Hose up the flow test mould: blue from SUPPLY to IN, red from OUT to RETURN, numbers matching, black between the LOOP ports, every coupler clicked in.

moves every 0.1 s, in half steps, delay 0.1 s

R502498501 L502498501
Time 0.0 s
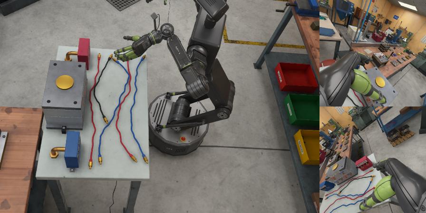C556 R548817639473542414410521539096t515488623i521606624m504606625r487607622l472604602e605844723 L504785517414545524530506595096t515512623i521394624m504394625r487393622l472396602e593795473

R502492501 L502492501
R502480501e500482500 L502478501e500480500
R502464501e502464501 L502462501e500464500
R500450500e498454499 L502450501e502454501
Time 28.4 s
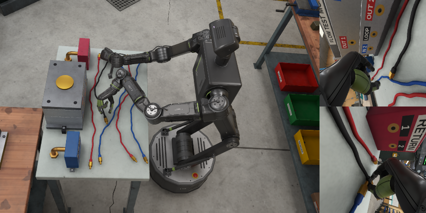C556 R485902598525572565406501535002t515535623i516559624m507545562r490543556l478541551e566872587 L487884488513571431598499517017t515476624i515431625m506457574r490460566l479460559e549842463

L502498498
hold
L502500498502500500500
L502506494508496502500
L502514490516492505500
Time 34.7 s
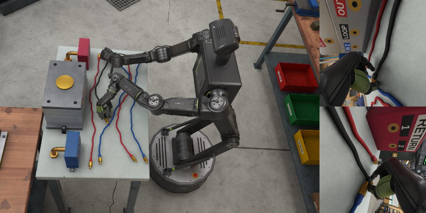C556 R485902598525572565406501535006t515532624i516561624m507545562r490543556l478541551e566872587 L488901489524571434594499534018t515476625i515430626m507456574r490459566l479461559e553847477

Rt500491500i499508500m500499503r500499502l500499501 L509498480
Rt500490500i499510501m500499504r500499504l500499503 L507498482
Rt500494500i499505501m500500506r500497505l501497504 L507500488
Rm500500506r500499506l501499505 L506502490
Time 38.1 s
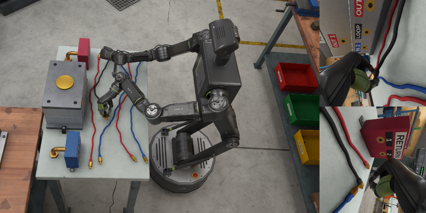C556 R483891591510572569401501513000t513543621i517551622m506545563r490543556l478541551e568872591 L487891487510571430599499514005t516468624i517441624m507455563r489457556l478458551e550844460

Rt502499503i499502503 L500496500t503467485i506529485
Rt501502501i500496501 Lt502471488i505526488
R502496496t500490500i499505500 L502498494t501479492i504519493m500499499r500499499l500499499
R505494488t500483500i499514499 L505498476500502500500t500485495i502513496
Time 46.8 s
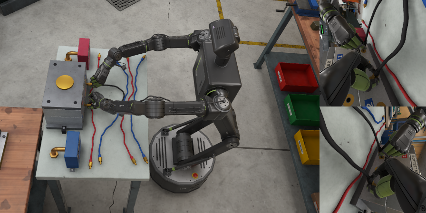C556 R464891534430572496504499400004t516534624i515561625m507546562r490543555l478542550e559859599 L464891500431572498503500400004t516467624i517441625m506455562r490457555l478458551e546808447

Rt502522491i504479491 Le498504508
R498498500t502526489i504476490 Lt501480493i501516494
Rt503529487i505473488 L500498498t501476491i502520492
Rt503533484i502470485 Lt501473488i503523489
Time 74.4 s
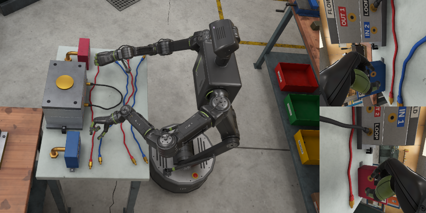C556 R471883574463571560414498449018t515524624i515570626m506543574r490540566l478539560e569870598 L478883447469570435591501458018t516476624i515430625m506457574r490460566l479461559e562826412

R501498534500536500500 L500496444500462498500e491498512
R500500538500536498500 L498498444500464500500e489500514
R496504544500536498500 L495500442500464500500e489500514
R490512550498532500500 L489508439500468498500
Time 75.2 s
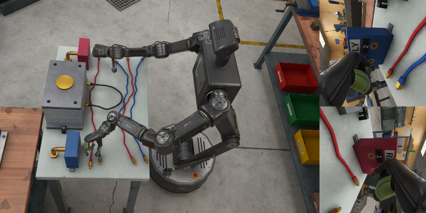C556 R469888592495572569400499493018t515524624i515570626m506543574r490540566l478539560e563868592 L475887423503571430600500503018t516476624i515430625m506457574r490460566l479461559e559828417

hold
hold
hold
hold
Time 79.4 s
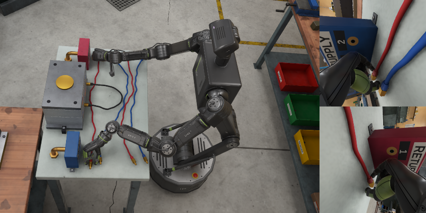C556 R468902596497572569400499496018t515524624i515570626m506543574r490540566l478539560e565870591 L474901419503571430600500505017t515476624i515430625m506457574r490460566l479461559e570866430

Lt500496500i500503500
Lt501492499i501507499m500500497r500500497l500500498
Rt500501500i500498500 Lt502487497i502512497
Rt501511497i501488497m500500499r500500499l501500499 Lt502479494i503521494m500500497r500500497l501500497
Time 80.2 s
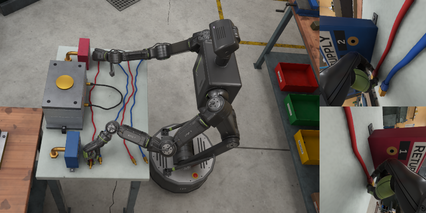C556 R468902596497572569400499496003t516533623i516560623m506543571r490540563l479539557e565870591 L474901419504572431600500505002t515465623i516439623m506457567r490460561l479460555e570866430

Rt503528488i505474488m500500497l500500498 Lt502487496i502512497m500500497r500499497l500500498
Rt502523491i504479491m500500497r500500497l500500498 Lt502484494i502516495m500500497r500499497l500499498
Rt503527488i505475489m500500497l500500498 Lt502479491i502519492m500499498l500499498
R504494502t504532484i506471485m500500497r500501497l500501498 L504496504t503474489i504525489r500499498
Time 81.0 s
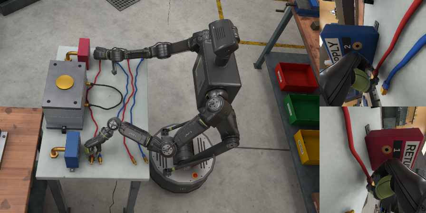C556 R470897597491572569401500488003t516533623i516559624m507544563r490541557l478541551e568871596 L476896427498572430600500497003t516466623i516439624m506455562r490458556l478458551e572867430

R508474498498468500500t500515495i502486495r499501499l500501499 L515452573500534500500m500499500r500499499
R504476498500466500500m500501499r499501499 L513456571500536500500i502512496m500500501r500499500
R504480498500466500500r499502499 L511460569500536500500t500484495i502514496
R504484498500466500500 L509468568500534500500
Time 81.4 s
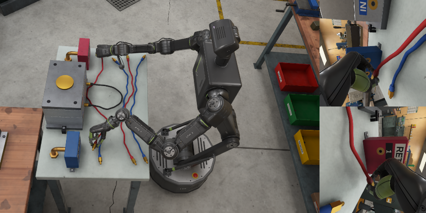C556 R471892596474572565407499464005t516532623i516559624m507545562r490543556l478542550e573870605 L478887443480571433596500471004t516466623i516439624m506455562r490457556l478458551e573867427

R504488500500466502500e518484547 L507474570502536500500
R504490502498466502500t501518494i503484494e518480545 L505480570502536500500t501484495i503515495
R504492502498466500500m500500501 L503486568500536500500
R502494502500466500500t500516495i502486496 L501488568500536500500
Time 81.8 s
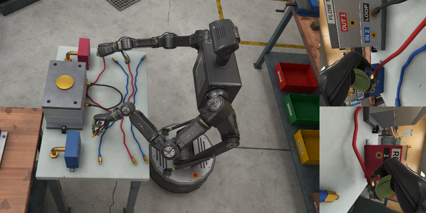C556 R470890596458572556419498441005t516532623i516559624m507545562r489543555l478542550e577866615 L478883458463571441584500446004t515466624i516439625m506455562r490457556l478458551e573867427

R500498502500466500500 L501490568502534500500
R500498502500466500500i502486495 L501490570502534502500
R502496502500466500500t501519493i504481492 L503492570500536500500t501483494i502516494
R502496502498466500500t500517494i503483493 L501490568500536500500t501482493i502518493
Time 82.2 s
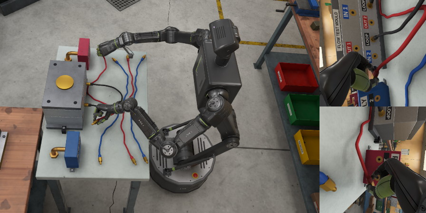C556 R470890596445571544437499422004t516533624i516560625m507545563r489543555l478542550e580861622 L478881474448571453567500426004t515466624i517439625m506455562r490457556l478458551e571866429

R502494502498466500500t500518494 L501488566502536500500
R500494502500464500500t500516495i501486495 L501490568502536500500t502478491i503521492
R500496500500464500500 L501490566502536500500t502474489i504524490
R500496500500466500500t501518494i503484494 L499490566500536500500t503471487i505528487
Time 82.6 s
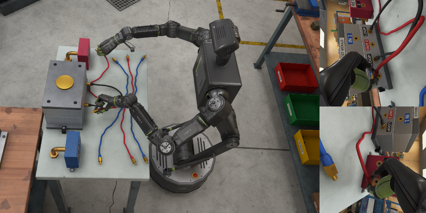C556 R469890596436571528459499409005t516533624i516560625m507545563r489543555l478542550e580855627 L477879490437571468545500411003t515466624i517439625m506455562r490457556l478458551e568863431

R502496502500466500500t500516495i502485495 L499492568500536500500t504468485i504531485
R500496500498466500500 L495500568502534500500t506465482i504533482
R496494500498466500500 L485516569502534500500i505533482
R494494500500466500500i503485494 L475532567500532500500t507464481
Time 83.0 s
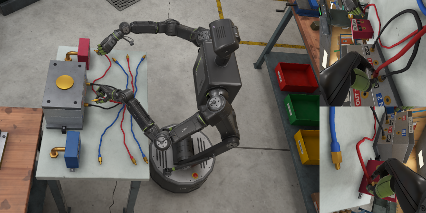C556 R468890596431571511483498402005t516533624i516560625m507545563r489543555l478542550e577853626 L475880506431571486520500402003t514466624i516440624m506455562r490457556l478458551e563860436

R492494502500470500500 L471540559500526502500
R490496502500474500500 L472542545502518502500
R492496502500482500500 L481534531502512500500
R496494500500488500500 L489520520500508500500
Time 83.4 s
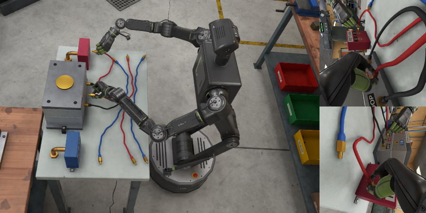C556 R465889597430571497501498400005t515532624i516560625m507545563r489543555l478542550e571852621 L468889517430571497505500400003t515465624i516440624m506455562r490457556l478458551e559858446

R500494498 L496506508
L502500500500502500500t505471487i505526488
Lt504479492i503518493m500499499r500499499l500500499
Lt503484494i502514495
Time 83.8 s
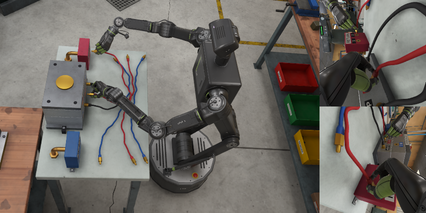C556 R465889597430571495504498400005t515532624i517559624m507545563r489543555l478542550e570852621 L467890519430571498503500400003t516466624i516440624m506455562r490457555l478458550e558858447

hold
Lt501483494m500501501l501500501
hold
R504496496 L504498496
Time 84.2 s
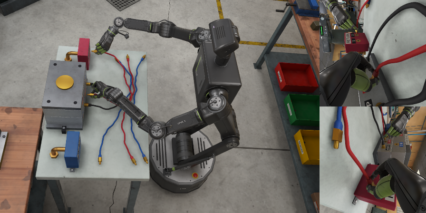C556 R465889597430571496504498400005t515532624i517559624m507545563r489543555l478542550e570852621 L467890519430571498503500400004t517466624i516440625m506455562r490456555l478458550e558858447

hold
hold
Rt502517494i502487495
L502496498
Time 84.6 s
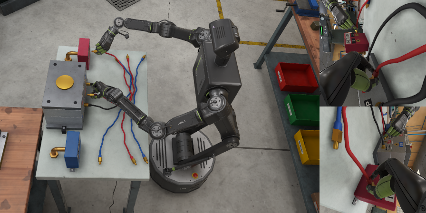C556 R465889596430571496504498400005t515532624i517560625m507545563r489543555l478542550e570852621 L467890518430571498503500400004t517466624i516440625m506455562r490456555l478458550e558858447

R500496498 L500494500
R498498496 L500492502
R496498494 L498492504
R494498496 L496494502
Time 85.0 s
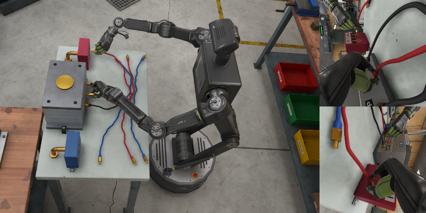C556 R464889596430571496504498400004t516533624i517560625m507545563r489543555l478542550e569852620 L467890519430571498503500400004t517466624i516440625m506455562r490456555l478458550e557857448

R492496498 L494494500t500483494r500501501
R492496498 L494496498
R494496496 L494496498
R496496496 L494496498
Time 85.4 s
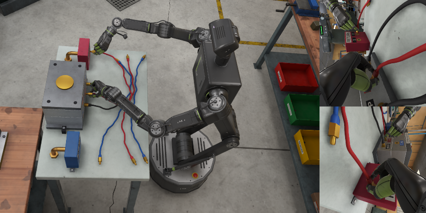C556 R462889596430571496504498400004t516533624i517560625m507545563r489543555l478542550e567851618 L465889519430571498503500400004t516466624i516440625m506455562r490457556l478458551e557856449

R496496498 L496496498
R498496498 L498496498
R498496498 L498496500
Rt501520492i502482493 Lt500481493i503516494
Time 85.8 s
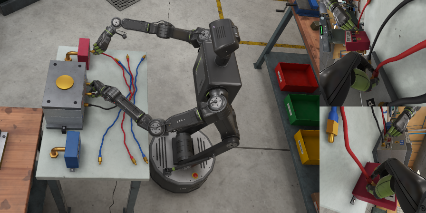C556 R461889596430571496504498400004t517533624i517560625m507545563r489543555l478542550e565850617 L464889519430571498503500400004t517466624i516440625m506455562r490457556l478458551e556855450

Rt502524490i503479491 L500498498t500477491i504520492
Rt502527488i504475489 Lt499473489i504523490
Rt502529487i504472487 Lt500469486i504527487
Rt500521492i501479492m500500499 Lt501466483i502530484
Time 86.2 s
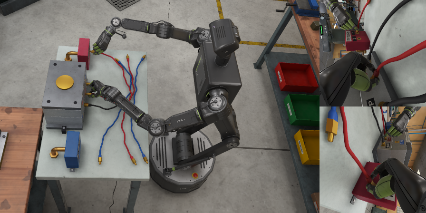C556 R461889596430571496504498400003t517534623i516560624m507545563r489543555l478542550e565850617 L463889519430571498503500400003t517466624i520441625m506455563r490457556l478458551e556855450

Rt500523491i504478491 Lt502464481i502532482
Rt501527488i505474488
Rt502530485i506471485
Rt502534483i507467482
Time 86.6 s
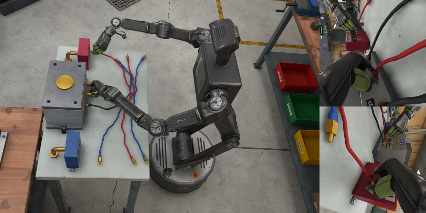C556 R461889596430571496504498400003t517534623i516560625m507545562r489543555l478542550e565850617 L464889519430571498503500400002t516465624i516440624m506455563r490457556l478458551e556855450

Rm500500501
R498496500500500502500 L496496498500500502500
R492496500500500504500 L490498496500500504500
R486496499 L486496493500500506500
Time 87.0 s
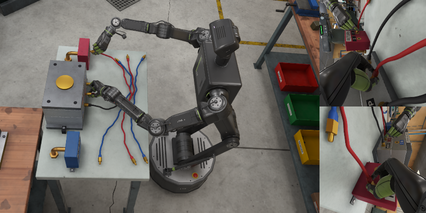C556 R460889596429570495505498400003t517535623i516560625m507545563r489543555l478542550e565850616 L463889519429571498503500400002t517465623i516440624m506455563r490457556l478458551e556855451

R480494501502500504500 L482496491
R478492501502502506500 L480496491500500504500
R478494501500502506500 L478494491500500506500
R472494503500502506500 L474496491500500506500
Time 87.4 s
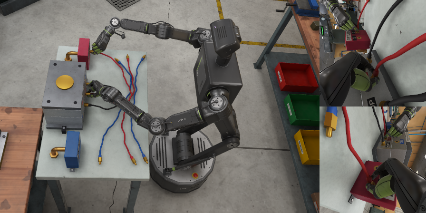C556 R459889596428569495505498400003t519534623i516559624m507545563r489543555l478542550e562849613 L462889519427569498502500400002t518465623i516440624m506455563r490457556l478458551e555855452

R468492505500502508500 L470496489500498506500
R470494503 L468496489500498506500t501465482
R476494503 L469496487
L470496489
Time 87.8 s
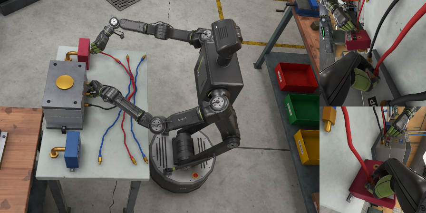C556 R457889596426567494506498400002t521535623i516559624m507545563r489543555l478542550e560848611 L461889519426568499501500400002t522465623i517441624m506455563r490457556l478458551e555854453

R476494501
R484496501 L482498491
R498498500 L502500494
R504500498 L506500494
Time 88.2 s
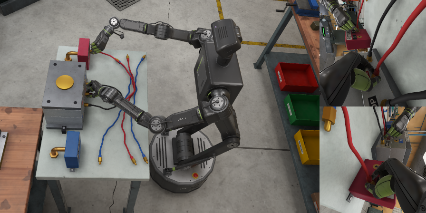C556 R457889596426567495505498400002t521535623i516559624m507545563r489543555l478542550e561849613 L460889519426567499502500400002t521465623i516441624m506455563r490457556l478458551e555855452

L504500494
Rt500533483
hold
hold
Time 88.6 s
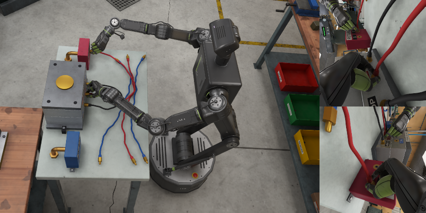C556 R457889596426567495505498400002t520535623i516559624m507545563r489543555l478542550e563850614 L460889519425567498502500400002t521465623i516441624m506455563r490457556l478458551e556855451

R502498498
R506498498 L504498494t501465482
R508498498
L506498494
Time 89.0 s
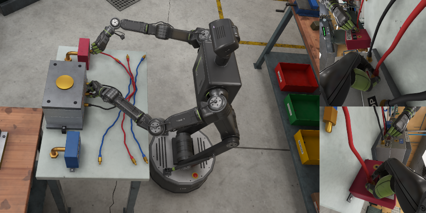C556 R457889596425566495505498400002t520534623i516559624m507545563r489543555l478542550e564851615 L460889519425567498502500400002t521465623i516441624m506455563r490457556l478458551e556856451

R508498498
hold
hold
R506498498t501524490i505476489 L504500494t500475489i504524489
R504498498t500507498i501493498 L502498494t500492498i501507498
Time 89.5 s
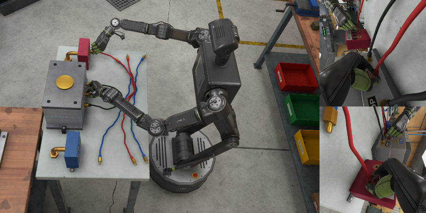C556 R458889596425566495505498400002t520535623i516559624m507545563r489543555l478542550e564851615 L460889519425566498502500400002t521465623i516441624m506455563r490457556l478458551e556856451

R502496498t500499500i500501500 Lt500501500i499499500
R504494498t500497500i500503500 L504496496t500503500i498497500
R508488498t500494500i500505500 L516478497500498500500t499506500i499496500
R514482499t497491500i499508500m500501503r500499502l500499501 L532460493500496500500t497510500i500492500m500500502r500500503l500501501
